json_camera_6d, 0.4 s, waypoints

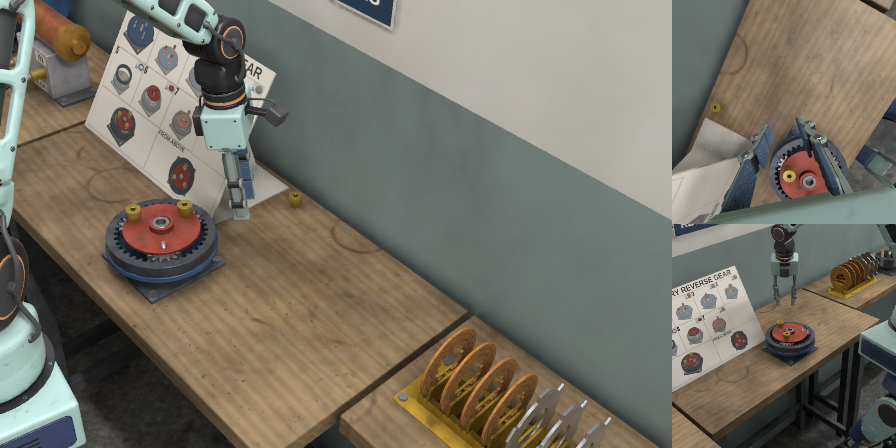R -150 -42 1282, 7 77 63, -6 63 -77, 44. Base. Camera 934, 7 -77 -64
{"arm": {"position": [-0.150, -0.042, 1.282], "rotation": [0.996, -0.015, -0.093, -0.063, 0.634, -0.771], "gripper": 0.044}, "base": [0.000, 0.000, 0.000]}

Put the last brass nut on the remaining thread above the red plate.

{"arm": {"position": [-0.097, -0.087, 1.345], "rotation": [0.689, -0.590, 0.421, 0.720, 0.484, -0.498], "gripper": 0.044}, "base": [0.000, 0.000, 0.000]}
